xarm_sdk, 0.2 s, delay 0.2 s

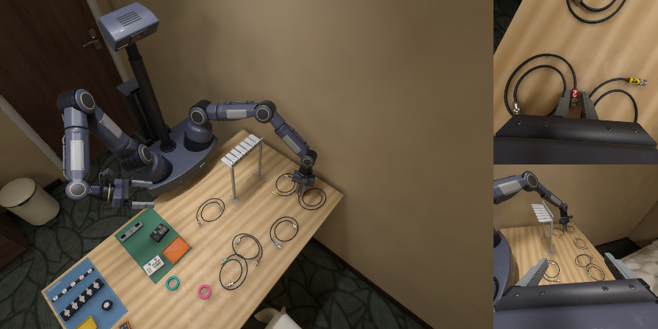R 341 -282 420, 51 74 -43, 86 -42 29, 110. L 642 334 25, 12 -26 -96, -91 -43 0, 21. Base. Camera 945 -397 1271, -41 43 -80, 73 68 -1
right.set_servo_cartesian([341.2, -281.6, 420.4, 145.6, -58.6, 94.2])
right.set_gripper_position(850)
left.set_servo_cartesian([641.8, 334.0, 25.3, 179.7, -16.9, -64.8])
left.set_gripper_position(163)
base.move(0.0, 0.0, 0.0)

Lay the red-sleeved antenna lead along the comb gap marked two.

right.set_servo_cartesian([341.1, -281.5, 420.4, 145.5, -58.6, 94.3])
left.set_servo_cartesian([642.0, 334.1, 17.0, 180.2, -16.7, -64.9])
base.move(0.2, -0.2, 0.0)
